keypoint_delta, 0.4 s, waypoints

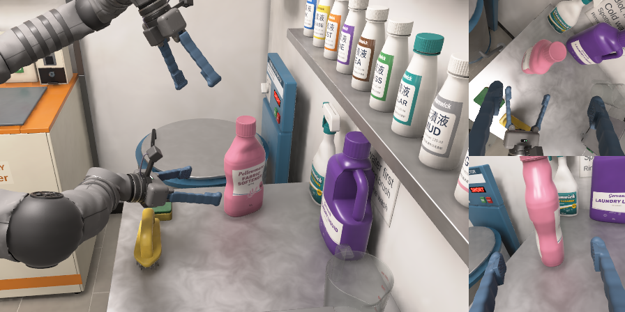R -73 612 906, 78 31 54, 57 0 -82, 124. L -80 364 955, 47 88 -3, 60 -35 -73, 124. Camera 1593, 1 50 86, 100 -1 0

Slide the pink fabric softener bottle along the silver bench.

R534513521509498489494499511 L500500500500501501500501501
